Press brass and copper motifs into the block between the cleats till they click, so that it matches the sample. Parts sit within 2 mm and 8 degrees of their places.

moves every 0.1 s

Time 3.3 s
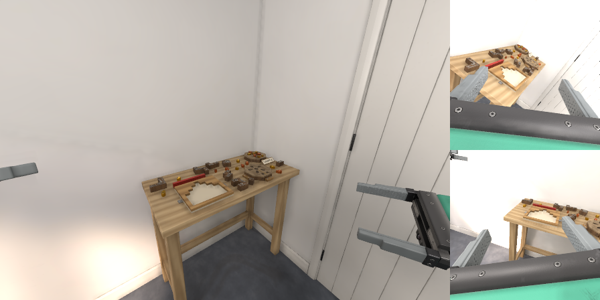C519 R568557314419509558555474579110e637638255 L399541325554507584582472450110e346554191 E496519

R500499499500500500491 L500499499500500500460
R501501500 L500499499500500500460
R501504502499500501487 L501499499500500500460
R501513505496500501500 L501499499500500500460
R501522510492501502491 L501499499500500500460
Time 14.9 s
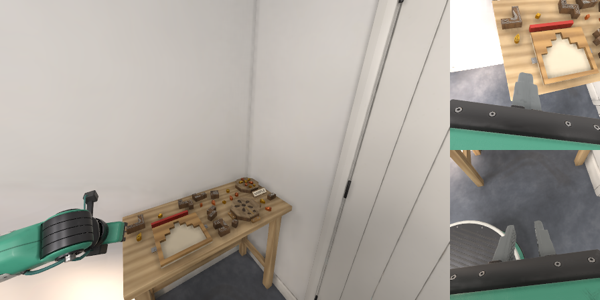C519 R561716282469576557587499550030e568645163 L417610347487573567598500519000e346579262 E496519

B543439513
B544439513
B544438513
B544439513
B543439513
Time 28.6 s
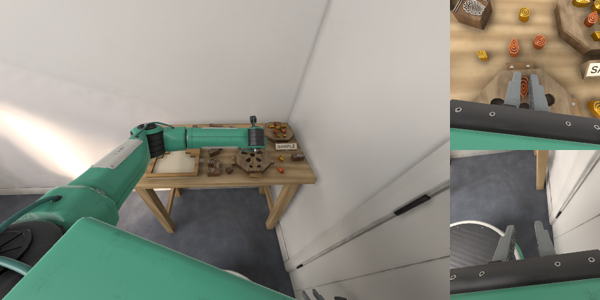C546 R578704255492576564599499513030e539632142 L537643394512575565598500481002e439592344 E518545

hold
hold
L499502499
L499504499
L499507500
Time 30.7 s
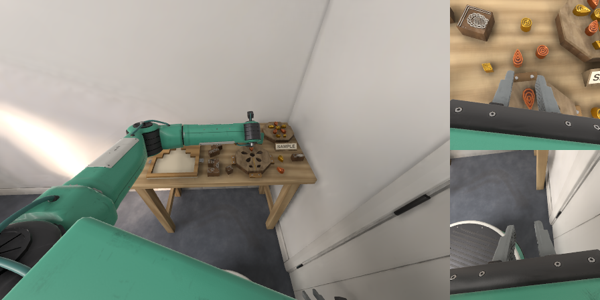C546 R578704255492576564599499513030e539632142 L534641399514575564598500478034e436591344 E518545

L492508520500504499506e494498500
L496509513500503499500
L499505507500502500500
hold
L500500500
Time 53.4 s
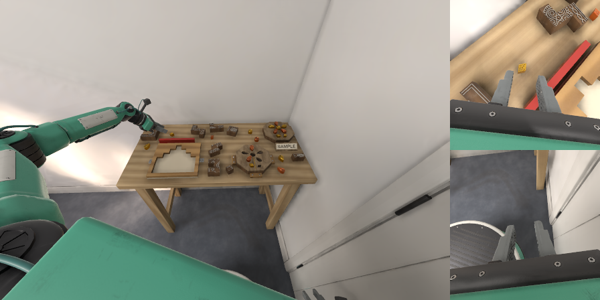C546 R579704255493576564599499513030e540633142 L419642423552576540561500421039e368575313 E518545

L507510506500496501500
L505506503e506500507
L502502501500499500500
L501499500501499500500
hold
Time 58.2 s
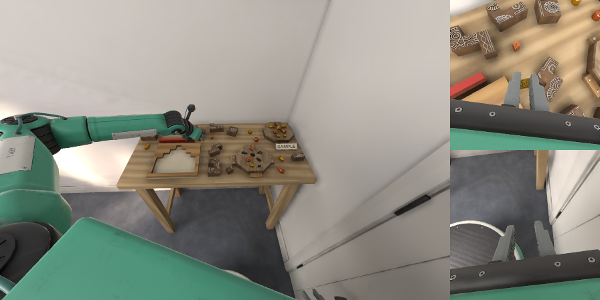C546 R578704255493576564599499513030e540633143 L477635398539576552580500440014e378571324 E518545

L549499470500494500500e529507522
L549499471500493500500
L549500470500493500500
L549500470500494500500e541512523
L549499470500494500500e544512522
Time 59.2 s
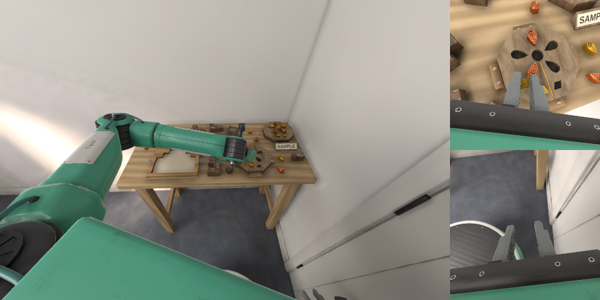C546 R578704255493576564599499513030e539632142 L526636368526576560592500460014e420583344 E518545

L534506478500494500500e546512505
L528507482501494500500e539509503
L521506486500495500500
L514505490500497500500
L509502494500498500500
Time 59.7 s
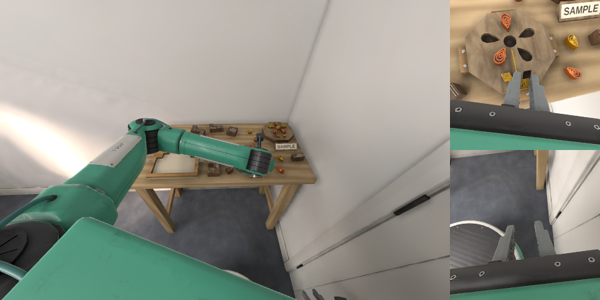C546 R578705255492576564599499513030e539633143 L539640360521576562595500468014e438588345 E518545

L504501497
L501499498
hold
hold
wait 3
L499500500
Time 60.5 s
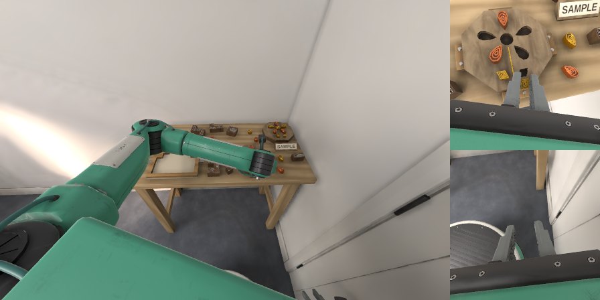C546 R578705255492576564599499513030e539633143 L541640359520576562595500469014e440589345 E518545

hold
hold
hold
L500499502
L501500505
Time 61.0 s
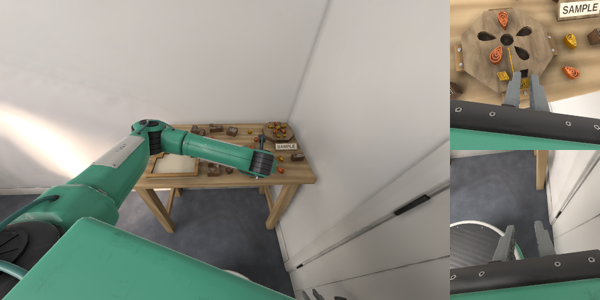C546 R578705255492576564599499513030e539633143 L541641360520576562595500469014e440589345 E518545

L503501510500499499500
L504503513
L503505512
L502506508
L501507503
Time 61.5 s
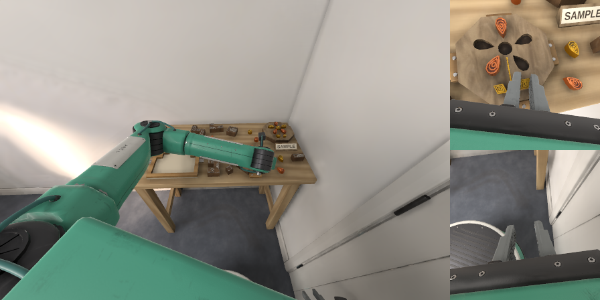C546 R578705255492576564599499513030e539633142 L542643366520576562595499470014e440590345 E518545

L500508500
L500507499
L500506499
L500504499
L499502499
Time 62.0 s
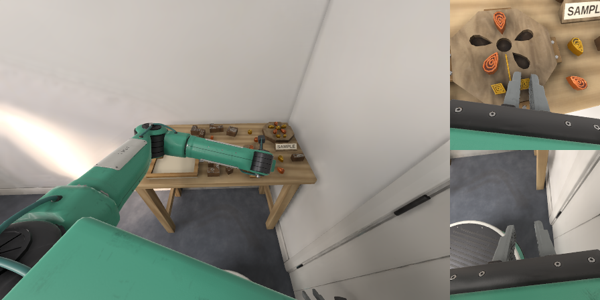C546 R578705255492576564599499513030e539633143 L543647366520576562595499470014e441592344 E518545

hold
hold
L500500499500499500510
L500500500500499500508
hold
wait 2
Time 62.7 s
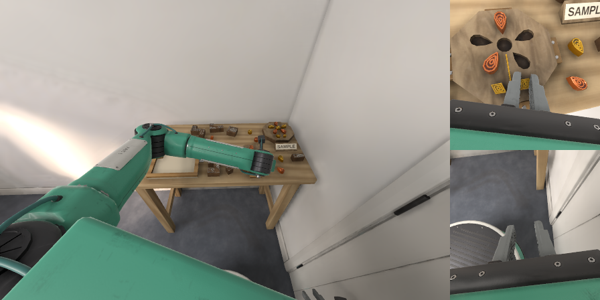C546 R578705255492576564599499513030e539633143 L543647366520576562596499471014e441592344 E518545

hold
hold
L499499499
L499497499
L499494499
L500491499
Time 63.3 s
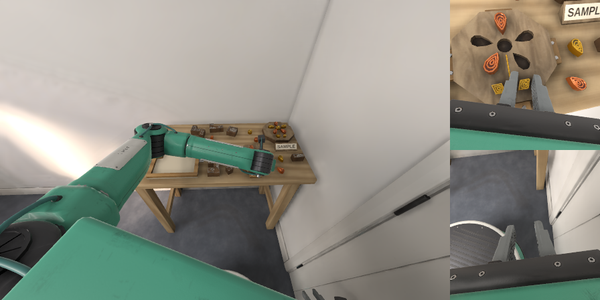C546 R578705255492576564599499513030e539633142 L543646366520576562596499471022e441592344 E518545

L500490499
L500492499e501494502
Le501494502
hold
hold
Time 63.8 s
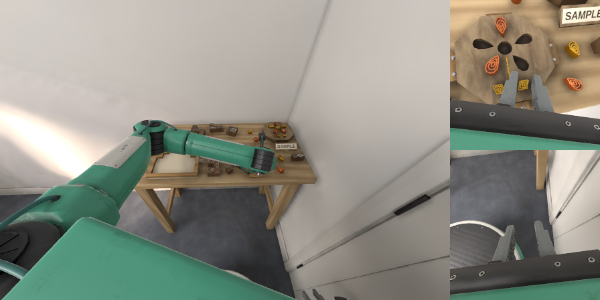C546 R578704255492576564599499513030e539633142 L543643366520576562596499471022e441590345 E518545

L499499499500500500478
hold
hold
hold
L500500499
L500502499
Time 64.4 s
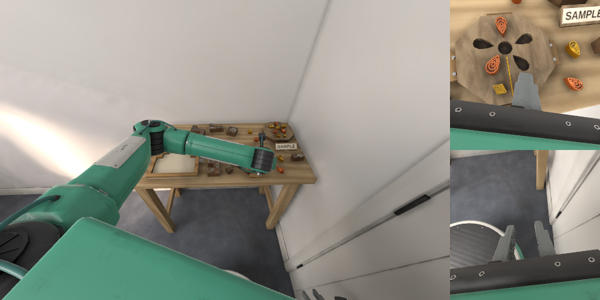C546 R578704255492576564599499513030e539633142 L542643366519576562596499471000e441590345 E518545

L500505499
L499508499
L499510499
L499513499
L499516499
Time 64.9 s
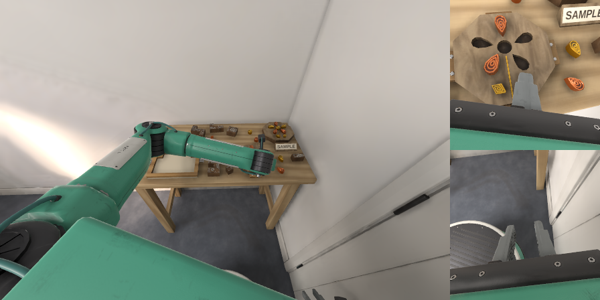C545 R578704256493576564599499513030e539633143 L543645366520575563596499471000e441591345 E518545

L499516499
L499517499
hold
hold
L499514499
L500510499
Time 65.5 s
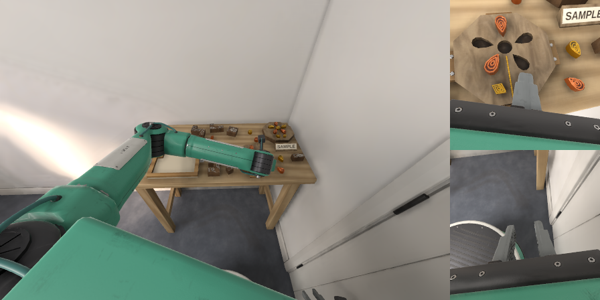C545 R578705256493576564599499513030e540633144 L543645366520574564596499471000e441591345 E518545

L500502499497501502500
L502494498498502501510
L507486496499504500509
L513482493499506500513
L521486489499510500500
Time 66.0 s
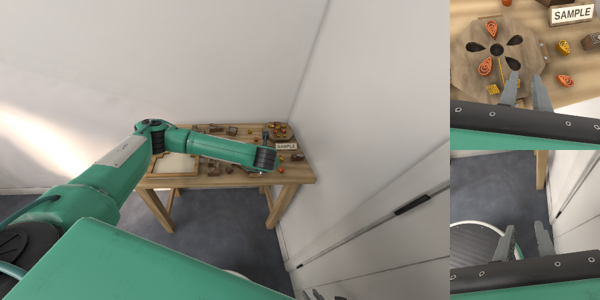C546 R578704255493576564599499513030e539633142 L547640364524576561593499464023e442589345 E518545

L528493488500514500521
L532502487500518500500e514495501
L531507488500519500513
L526509491500518500500
L520509494500515500506
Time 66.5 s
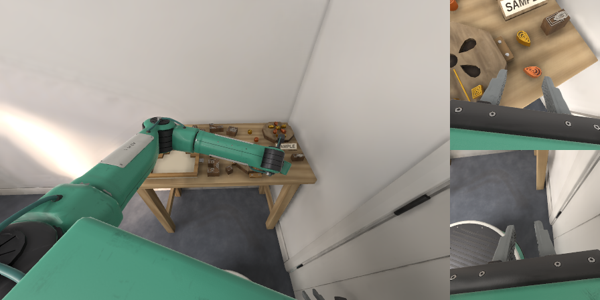C546 R578704255492576564599499513030e539633142 L560642359539576552580500440055e448587346 E518545

L512508498500511500500
L506506500500508499500
L502503501
hold
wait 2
L501501500500500500493
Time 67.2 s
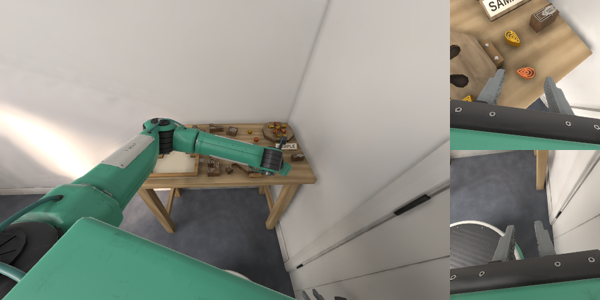C546 R578704255492576564599499513030e539633142 L564645359545576547572499431061e448588345 E518545

L503505502500500500489
L506509504
L509512506500499500500
L509513507
L507512506
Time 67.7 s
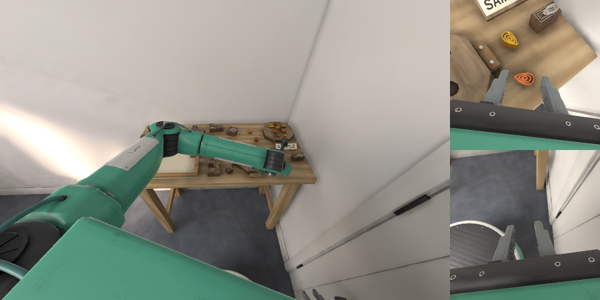C546 R578704255492576564599499513030e539633142 L568650361545576547573499432050e452591344 E518545

L505508505
L503505502e506499500
L501502501e504499500
Le502499500
hold
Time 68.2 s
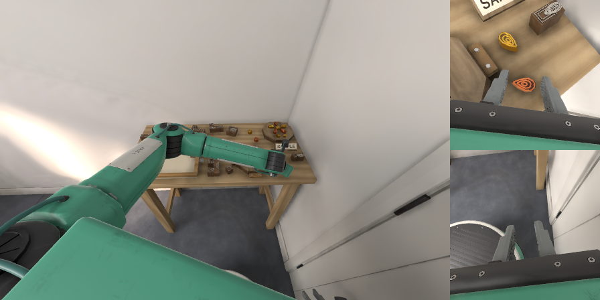C546 R578704255492576564599499513030e539632142 L569653363545576547573499432050e454592344 E518545

L499499499501500500483
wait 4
L499499500500500500495
hold
hold
hold
L499495499
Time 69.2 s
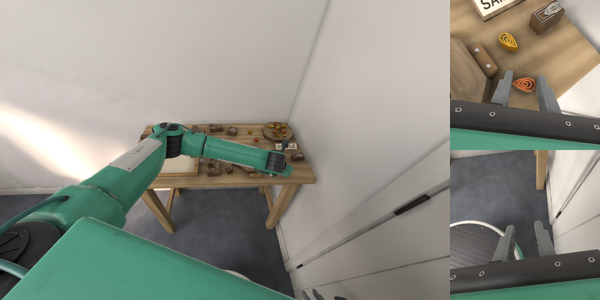C546 R578704255492576564599499513030e539633142 L569653363545576548573500432036e454591344 E518545

L499491499
L498483500
L495477501
L487472503500502500500
L478473504499503500500
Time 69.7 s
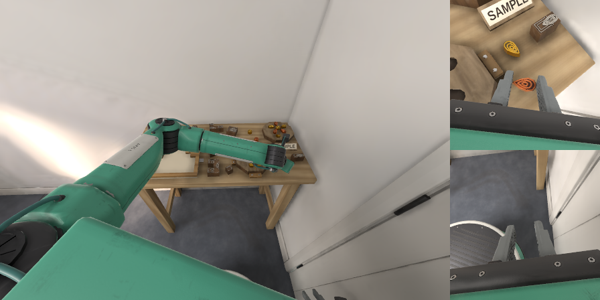C546 R578704255492576564599499513030e539633142 L568645363545576548573500431036e451587345 E518545

L467478509500504500500
L459486511500505500500e455484503
L455494512500506500500e452487500
L457501510500506500500e454492497
L464505508500506500500
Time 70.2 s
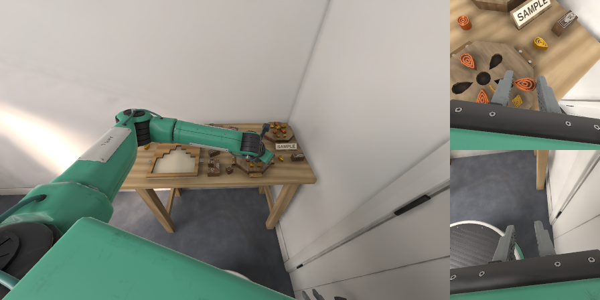C546 R578704255492576564599499513030e539633142 L547638369549576543566500425036e429580346 E518545

L473505507500505500500
L483504504499503500500
L490504502500502500500
L495501500
hold
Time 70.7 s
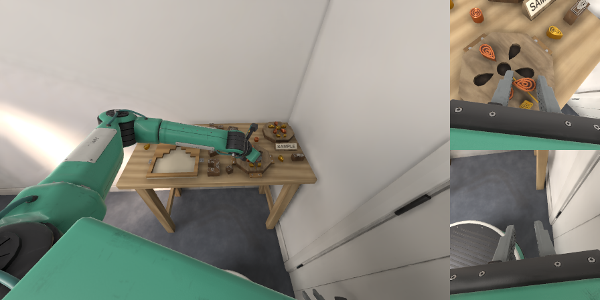C546 R578704255492576564599499513030e539632142 L539640372552576540561500421036e420580344 E518545

hold
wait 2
L503499501
L505500503
L509500506
L512501509
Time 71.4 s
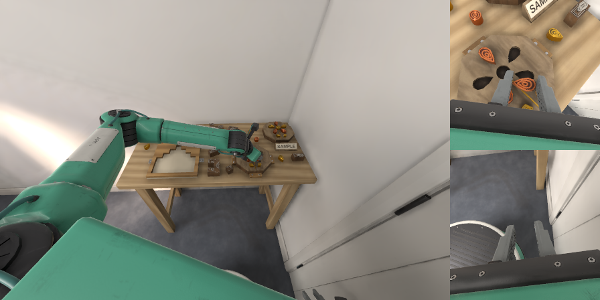C546 R578704255493576564599499513030e539632142 L541641373552575540561500421036e422580345 E518545

L512503508
L508505505
L503506502e506500501
L501507500e503502500
L500507499e503502500
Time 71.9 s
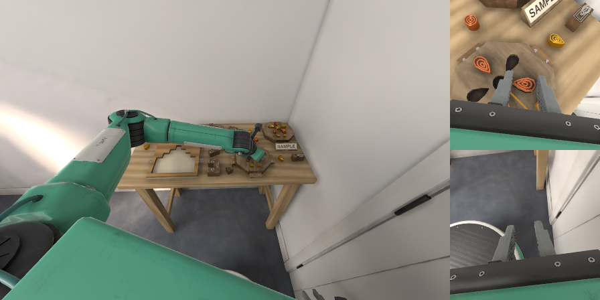C546 R578704255493576564599499513030e539632142 L544644376552575540561500421036e426581346 E518545

L500506499e500505499
L500504499e502502500
Le502502500
L500501500
hold
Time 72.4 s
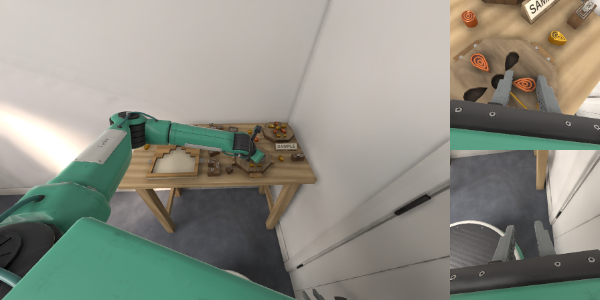C546 R578704255492576564599499513030e539633142 L545646376552576540561500421036e426582345 E518545

hold
L500500499500500500510
L500500499500500500508
hold
hold
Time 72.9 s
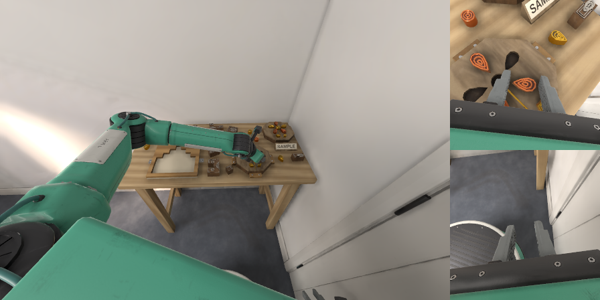C546 R578704255492576564599499513030e539633142 L544646376552575540561500421044e426582345 E518545

L500497499
L500494499
L500491499
L501490498
L502492497
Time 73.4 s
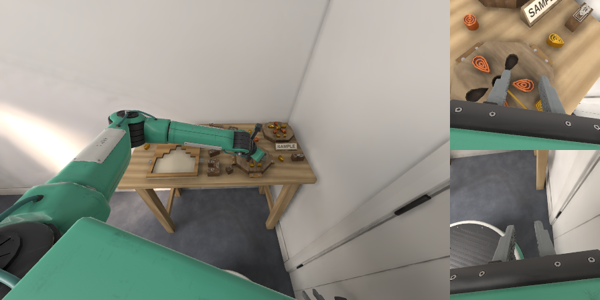C546 R578704255493576564599499513030e539632142 L545643376552575540561500421044e426581346 E518545

hold
hold
L499499500500500500460
L499499499500500500460
L500499499500500500462
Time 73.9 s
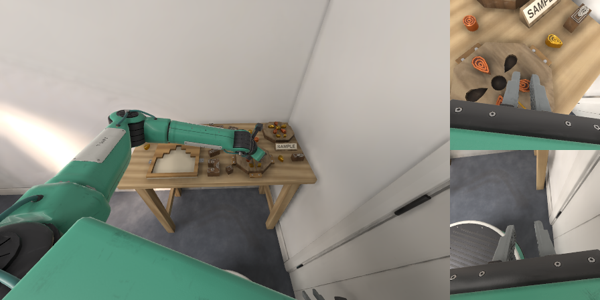C546 R578704255493576564599499513030e539632142 L545643375552575540561500421005e426581346 E518545

hold
L500500499
L499502499
L499504500
L500507500
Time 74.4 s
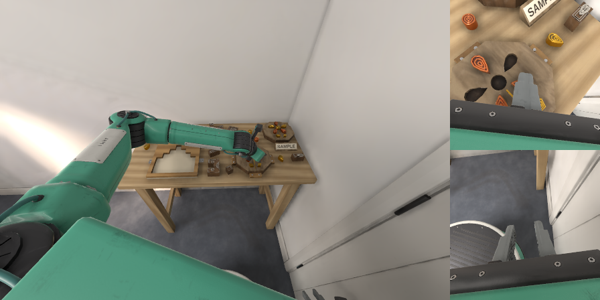C546 R578704255493576564599499513030e539632142 L545644375552575540561500421000e426581346 E518545

L500509499
L500511498
L500515499
L500517499
L499517499
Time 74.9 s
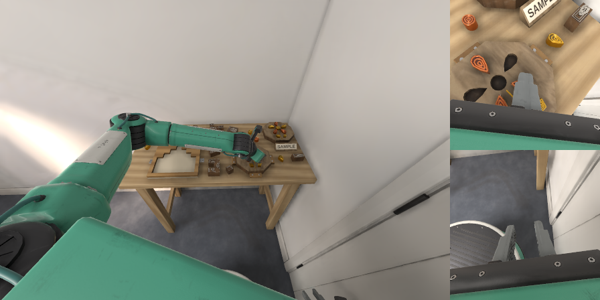C545 R578704256493576564599499513030e540633144 L545645376553574541561500421000e427583346 E518545

L500517499
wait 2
L500515499
L500512499
L500505499
L500498500498500502510
L499488505499499502506e503487503
